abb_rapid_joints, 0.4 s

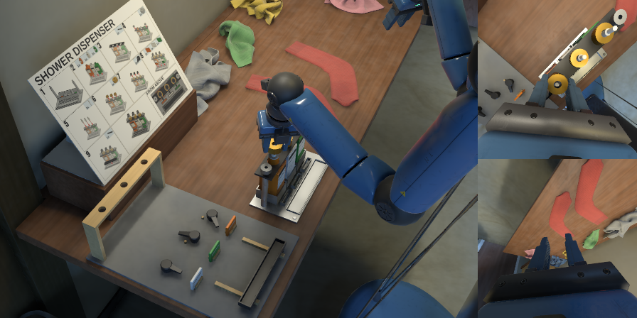R joints 39 -5 142 0 -112 0, 347 -436 1121, 33 -27 -90, 64 77 0, 32. L joints -21 9 102 9 -97 148, 487 18 986, 15 -23 -96, -82 -57 1, 36. Torso joints 815. Base. Camera 137 928 1910, 31 -63 -71, -89 -45 1
T_ROB_R: MoveAbsJ [39.4,-4.7,141.9,-0.2,-111.8,0.0], vmax, fine, tool0;
T_ROB_R: g_MoveTo 31.6;
T_ROB_L: MoveAbsJ [-21.5,8.5,101.7,9.2,-97.0,148.2], vmax, fine, tool0;
T_ROB_L: g_MoveTo 36.1;
Set_torso [815.0];
Set_base [0.0,0.0,0.0];

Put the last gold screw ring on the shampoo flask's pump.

T_ROB_L: MoveAbsJ [-21.4,7.6,98.2,9.1,-92.5,147.4], vmax, fine, tool0;
T_ROB_L: g_MoveTo 0.0;
Set_base [-0.2,0.0,0.0];
